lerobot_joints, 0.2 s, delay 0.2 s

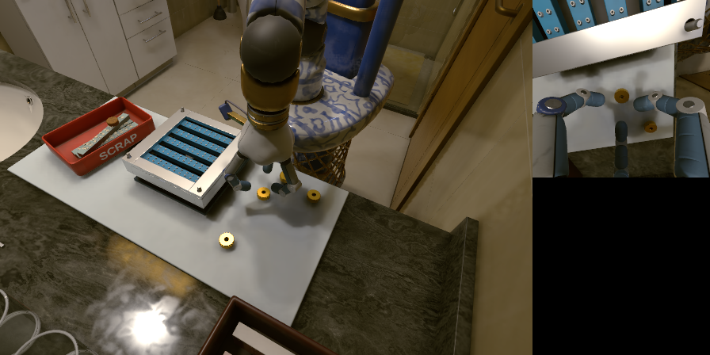R joints -18 20 11 102 -4 58 -119, 451 203 55, 0 0 -100, -86 51 0, 41, tips 0 -33 137, 23 14 132, -22 13 132. Torso joints 400. Camera 722 414 481, -51 -39 -77, -65 76 4
{"j1.pos": -18.1, "j2.pos": 19.7, "j3.pos": 11.3, "j4.pos": 102.4, "j5.pos": -4.3, "j6.pos": 58.2, "j7.pos": -118.6, "grip.pos": 29, "thumb_x.pos": 0.0, "thumb_y.pos": -33.5, "thumb_z.pos": 137.2, "index_x.pos": 23.1, "index_y.pos": 13.5, "index_z.pos": 131.6, "middle_x.pos": -22.2, "middle_y.pos": 12.8, "middle_z.pos": 131.8, "t1.pos": 400.1}

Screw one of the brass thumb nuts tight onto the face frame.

{"j1.pos": -18.1, "j2.pos": 20.9, "j3.pos": 11.3, "j4.pos": 104.3, "j5.pos": -4.8, "j6.pos": 55.0, "j7.pos": -118.2, "grip.pos": 27, "thumb_x.pos": 0.0, "thumb_y.pos": -27.8, "thumb_z.pos": 132.7, "index_x.pos": 23.4, "index_y.pos": 13.5, "index_z.pos": 132.5, "middle_x.pos": -23.2, "middle_y.pos": 13.2, "middle_z.pos": 132.4, "t1.pos": 400.2}
